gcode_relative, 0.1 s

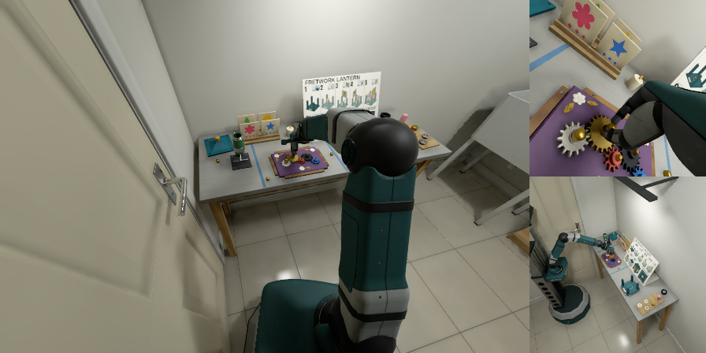R 671 139 53, 0 0 -100, 98 20 0, 3, tips 15 34 124, 16 60 125, 7 45 63. Base. Head 8 49. Camera 17 183 622, 65 9 -75, 13 -99 0

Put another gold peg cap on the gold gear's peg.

G91 G1 X0.0 Y0.0 Z0.0 A0.0 B0.0 C0.0 S0.0
